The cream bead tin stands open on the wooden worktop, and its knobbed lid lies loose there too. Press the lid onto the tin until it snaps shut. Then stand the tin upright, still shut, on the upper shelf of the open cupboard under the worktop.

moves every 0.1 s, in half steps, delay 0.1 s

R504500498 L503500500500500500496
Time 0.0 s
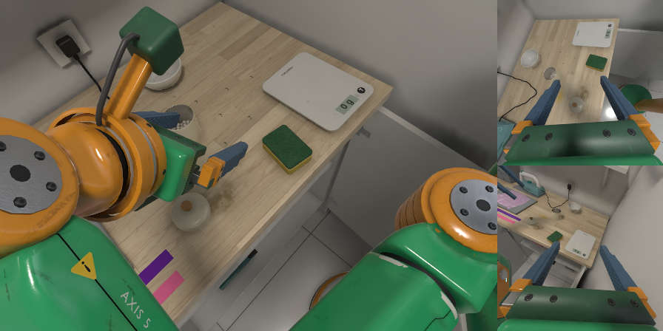C559 R583543334423550540540488591080e660553316 L480566301517573566589517458080e495557235

L488512506500498500500
L467530517500494497493
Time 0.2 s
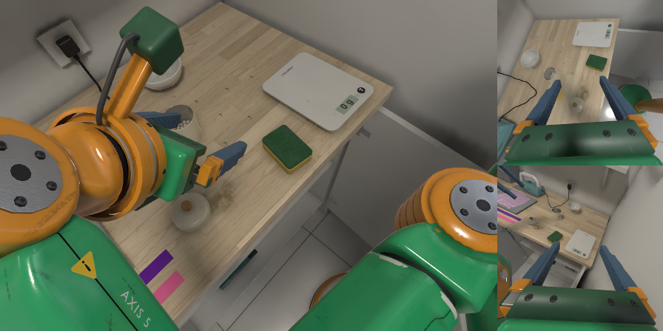C559 R584543334423550540540488591080e660553316 L479567302517573566590516459076e495557235

L451550525498488493500
R500500500 L440564527499482492493
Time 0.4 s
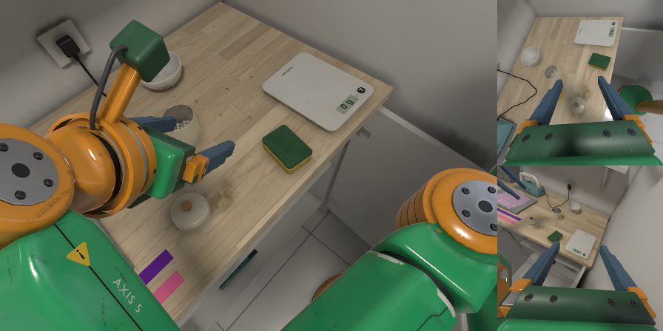C559 R584543334423550540540488591080e660553316 L474572305517573567592513462070e493558237

L437578520499478492500
L444586508499474492494
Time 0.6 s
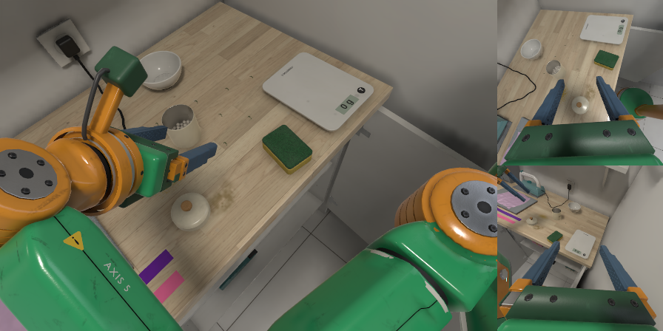C559 R583543334423551540539488591080e660553316 L467580307515572568595509469063e492561238

L455590493499470492500
L466592479498466493496
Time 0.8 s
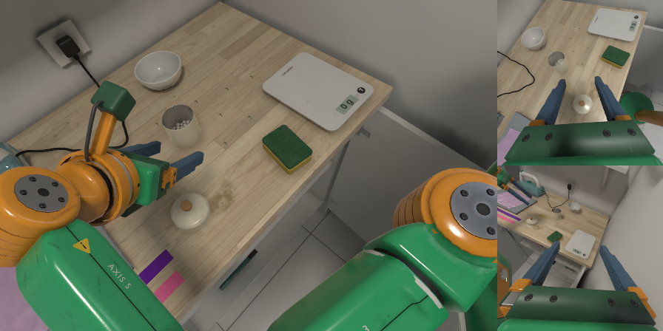C559 R583543334423551540539488591080e660553316 L461590307511572569598505479057e493563237

L479588469498466493500e529538472
L488578463498470493497
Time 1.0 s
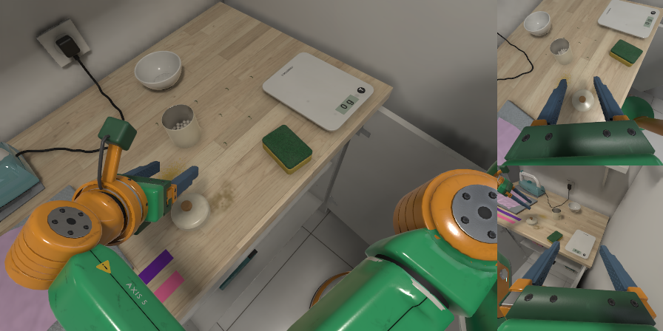C559 R584543334423551540539488591080e660553316 L459601304503572570600502493050e496567234

L495566464496476495500
L500556467497482498500e526502475
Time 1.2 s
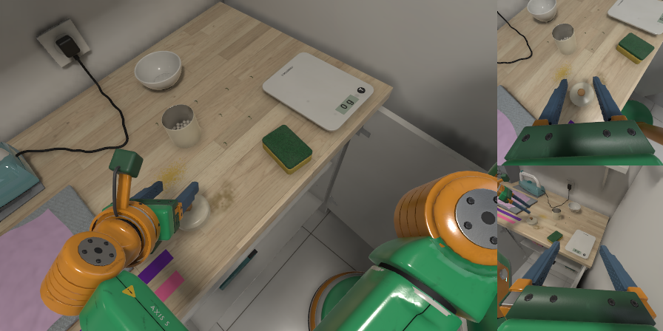C559 R584543334423551540539488591080e660553316 L458607301500572569600500500050e499571232

L502538477497488500500e521490478
L502516487e507486490
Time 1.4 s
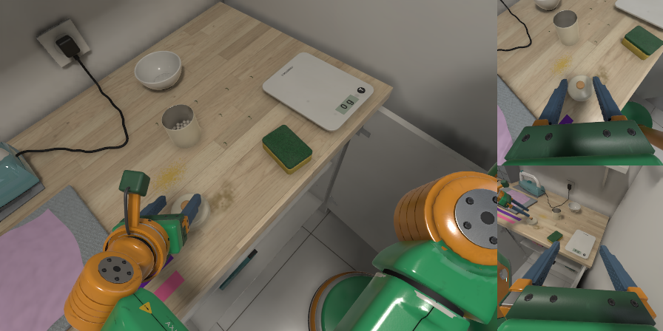C559 R584543334423551540539488591080e660553316 L458611298497573569600500505050e502570229

Le501494498
hold
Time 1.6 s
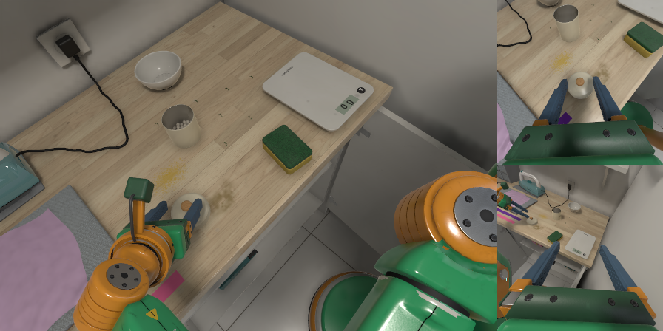C559 R584543334423550540539488591080e660553316 L458612297496573568600500505050e502569229

hold
hold
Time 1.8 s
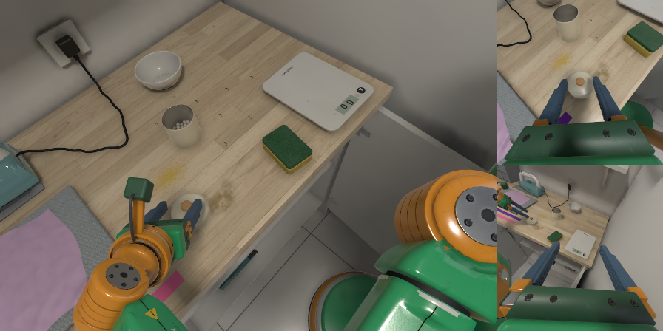C559 R583543334423550540539488591080e660553316 L458612298496573568600500505050e502569229

hold
L501514506500500500497
L499530514
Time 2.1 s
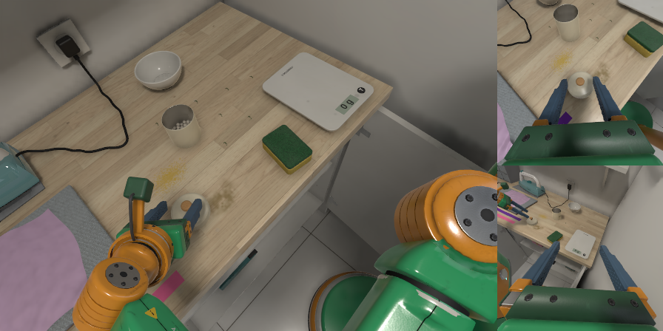C559 R584543334423550540539488591080e660553316 L458612298496573568600500505050e502569229

L498534519500500500497
L499530514
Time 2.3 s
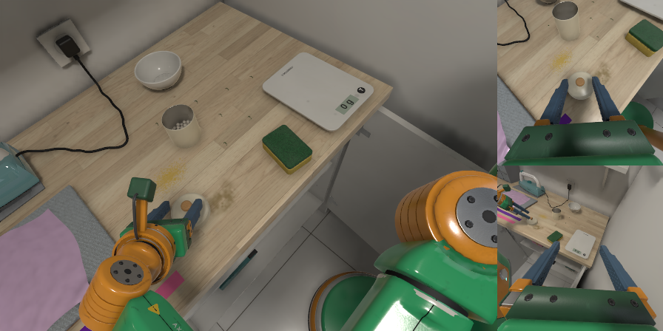C559 R583543334423550540540488591080e660553316 L457617300497573568600500505044e501571231

L500522510502500501497
L501516506
